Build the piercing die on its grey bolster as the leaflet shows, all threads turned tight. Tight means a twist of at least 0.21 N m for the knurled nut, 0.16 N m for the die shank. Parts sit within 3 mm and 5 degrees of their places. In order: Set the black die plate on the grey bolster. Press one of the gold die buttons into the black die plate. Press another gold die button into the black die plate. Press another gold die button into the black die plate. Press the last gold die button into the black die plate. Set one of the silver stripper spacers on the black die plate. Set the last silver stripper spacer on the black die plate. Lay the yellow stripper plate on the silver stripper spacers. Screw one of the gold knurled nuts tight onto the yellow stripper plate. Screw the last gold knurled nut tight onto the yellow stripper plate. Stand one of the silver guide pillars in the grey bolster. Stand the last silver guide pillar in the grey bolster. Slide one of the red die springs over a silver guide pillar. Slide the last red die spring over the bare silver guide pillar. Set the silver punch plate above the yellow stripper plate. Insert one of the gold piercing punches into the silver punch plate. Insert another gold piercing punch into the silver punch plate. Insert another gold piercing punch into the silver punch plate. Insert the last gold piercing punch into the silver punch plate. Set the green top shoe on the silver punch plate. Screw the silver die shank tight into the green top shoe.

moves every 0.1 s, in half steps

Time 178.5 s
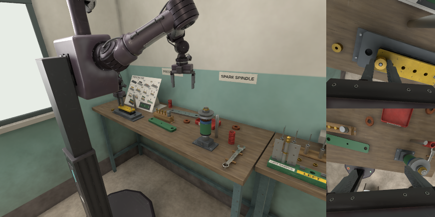C522 R523564482500600500586500450110e516478409 L399623590499600500579500439027e338516573

L500500500502602499500
L500500500502602499500e505492503
L500500500500602500500
L500500500500604500500
L502500499500604500500
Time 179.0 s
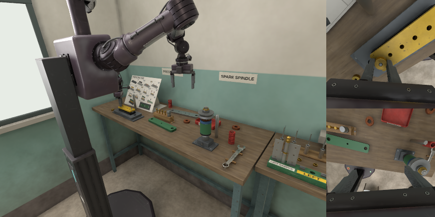C522 R523564482500600500586500450110e516478409 L399623590500600500494500400027e339515573

L502500499500602500500
L502500499500602500500
L502500499500596500510e509492505
L502500499500568500508
L502500499500534500500
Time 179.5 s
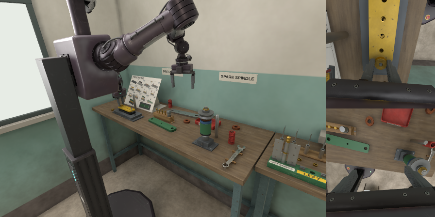C522 R523564482500600500586500450110e516479409 L399623590500600501425500434027e339513573

L500498497499506498500
L500496497499482498500
L500498497500444500500
L499498498501410502500
L497498497500394500500
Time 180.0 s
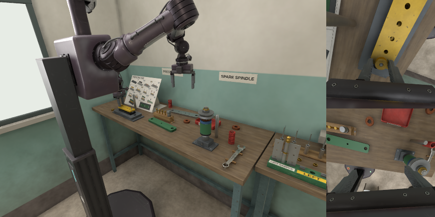C522 R523564482500600500586500450110e516478409 L400623591500600500463500407035e339514573

L499498496500390500500
L497498497500390500500e504502502
L499498498500392500500
L500498500500392500500
L499500498501392502500
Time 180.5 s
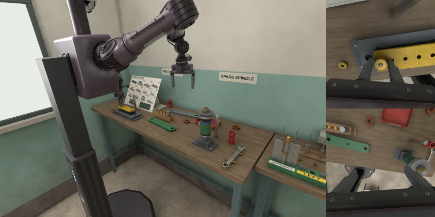C522 R523564482500600500586500450110e516478409 L400623591500600500561500421035e338515573

L499500498503390500500
L500498497502390499500e504502502
L499498496500392500500
L500498497500392500500
L499498498500390500500
